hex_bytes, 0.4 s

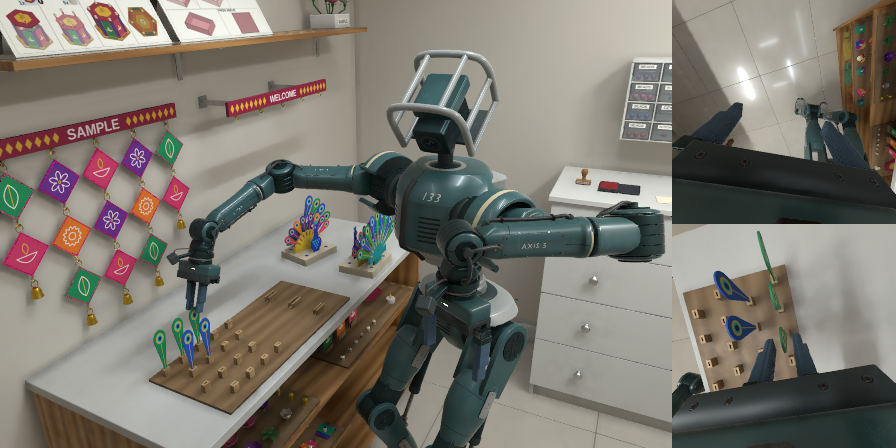R -406 732 1257, -17 93 -32, -87 1 49, 24. L 182 551 763, 0 100 0, -51 0 86, 110. Base. Camera 1632, -1 37 93, 100 3 0

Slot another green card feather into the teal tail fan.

7CA80288E800800800C72800800800800800800000800800800
